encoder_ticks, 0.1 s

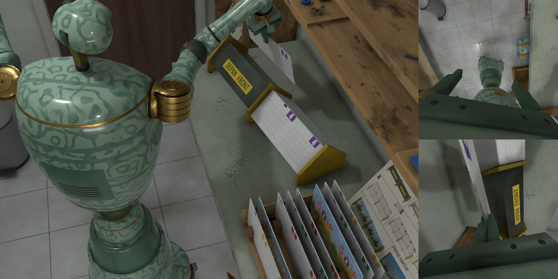R joints 77 -4 48 79 70 141 32, 539 -479 300, 21 -16 -96, -57 78 -25, 2. L joints 130 34 -99 110 -94 111 -142, 370 123 394, 0 0 -100, 0 -100 0, 110. Torso joints 422. Base. Camera -908 -519 1357, 66 12 -74, 16 -99 -2
2926,2007,2600,2943,2848,3651,2410,2,3525,2435,923,3301,976,3313,432,110,422,0,0,2048

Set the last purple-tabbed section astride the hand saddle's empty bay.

2925,2006,2585,2921,2864,3648,2436,6,3524,2436,923,3301,976,3313,431,110,422,0,0,2048
